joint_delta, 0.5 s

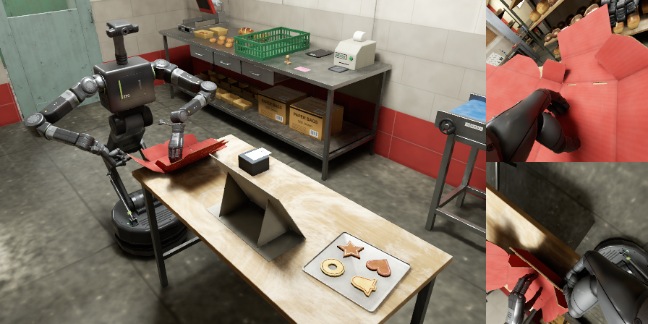R joints 28 70 -40 108 106 -49 107, 427 -220 903, 18 98 -11, 21 -15 -97, 0, tips 21 44 81, 17 49 125, 6 43 74, -10 40 66, -22 39 60. L joints 72 29 -88 97 54 -51 30, 488 1 838, 0 0 -100, -69 72 0, 60, tips 14 -9 125, 21 -85 125, 4 -83 125, -12 -85 122, -27 -83 111. Torso joints 290. Base. Camera 2184 -840 1879, -69 52 -50, 62 78 -4

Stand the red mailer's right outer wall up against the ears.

R740321413492380282696500t500500499i500498499m500501500r500500500l501499500 L495501496501494503500504t500504499i500501500m500499500r500500500l499496499 T498 B500500500
